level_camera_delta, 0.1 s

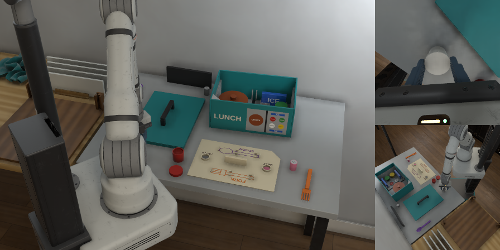R -199 1126 1326, 0 100 0, 84 0 55, 48. Base. Camera 1177, -1 62 79, 100 1 0

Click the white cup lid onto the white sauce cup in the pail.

R500507500500500500490 B500500500
